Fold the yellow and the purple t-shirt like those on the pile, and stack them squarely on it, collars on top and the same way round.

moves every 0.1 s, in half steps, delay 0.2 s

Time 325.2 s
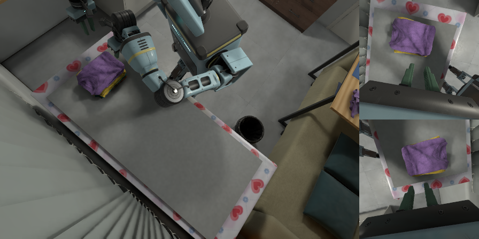C571 R429699415506598482437490423027e442679492 L465701387480598502562511578026e521671329

R518492530501504498540e511482534 L538492480501500498540e524492467
R524490537503506497540e511484536 L551490474501500498540e537476459
R527492539503508495533e509494535 L556488469501500498540e544478454
R527490539503508495500 L556488469
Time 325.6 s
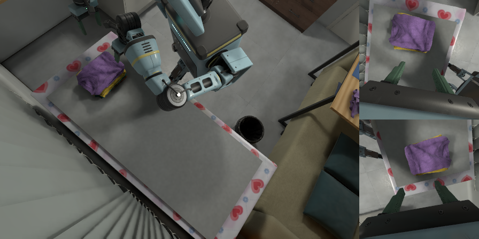C571 R432698420507598482435491424084e444677496 L471699384481598503562510578078e523670325

R525492539503508497500 L555490471503500497500
R525490541503506497500 L555486471
R525490541503506495500 L556488469501500498500
R527490539503508495500 L554488469501500498500e542494464
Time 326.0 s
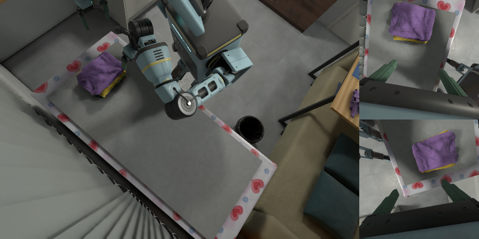C571 R438697428508598484431494428110e446677503 L483697378482598505562508578110e532668316

R527490539503508497500 L555490471e553480464
R525490539503508497500 L553488472501500498500e554478468
R521492532503506497500 L543490476501500498500e543488474
R514494523501504498500 L531492484
